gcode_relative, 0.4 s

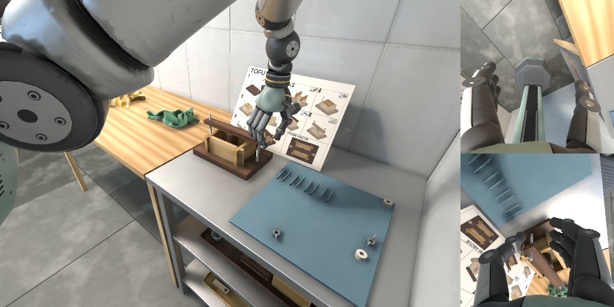R 323 -600 170, -1 3 -100, -23 97 3, 40, tips 0 -29 145, 23 29 146, 0 28 146, -23 29 146. L 485 -12 189, 0 0 -100, 0 -100 0, 126, tips 0 76 145, 23 -74 147, 0 -74 147, -23 -74 147. Base. Camera -195 -368 483, 81 -19 -55, -22 -97 0

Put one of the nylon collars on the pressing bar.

T1 G91 G1 X-93.8 Y-36.4 Z-18.6 A-0.1 B-0.3 C-13.7 S36.5
T1 M100 (thumb) 0.0 -2.0 1.3
